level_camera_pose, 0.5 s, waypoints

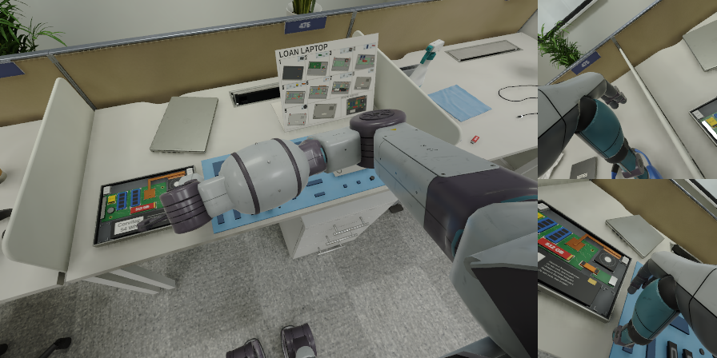R -211 615 293, 0 100 1, -26 -1 96, 46, tips 21 12 154, 22 102 155, 8 54 93. L -706 413 271, 0 100 0, 29 0 -96, 119, tips 21 13 152, 30 -130 154, 6 -130 154. Base. Head -17 58. Camera 1434, 0 85 53, 100 0 0
R447654323500600501474499596046t500500500i500500500m500500500 L323603318500600500529500404119t500500500i500500500m500500500 B500500500 E500500

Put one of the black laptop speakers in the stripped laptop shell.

R478652328500600500473500596038t500506500i500494500
